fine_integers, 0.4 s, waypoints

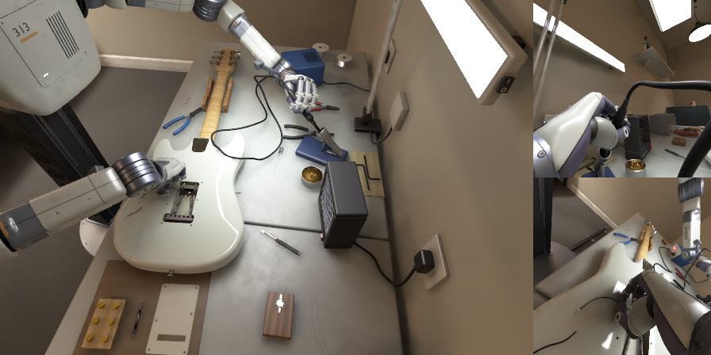R 412 -115 59, 0 1 -100, -24 97 1, 0, tips 17 40 106, 20 50 107, 7 44 65, -10 43 58, -21 41 52. L 681 183 162, 25 -91 -33, -59 13 -80, 0, tips 16 -41 122, 21 -50 124, 6 -48 124, -13 -60 121, -28 -49 108. Base. Camera 806 -482 716, -19 58 -79, 95 31 0
41191,-11524,5868,-3768,31175,82,0,1728,3977,10615,1978,5024,10733,673,4423,6471,-1011,4251,5768,-2135,4093,5244,68129,18266,16177,9856,-22288,17088,0,1613,-4130,12169,2113,-4951,12428,593,-4800,12352,-1290,-5951,12086,-2847,-4921,10827,0,0,0

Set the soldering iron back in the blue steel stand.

41174,-11517,5839,-3768,31168,64,0,1862,4348,10429,1974,4758,10595,667,4420,6548,-1025,4247,5786,-2094,4086,5236,62985,17494,23286,9621,-21937,15795,0,2154,-7886,9824,1847,-2596,11136,482,-3923,11826,-1199,-5209,11804,-2160,-4836,10737,5,-6,-2
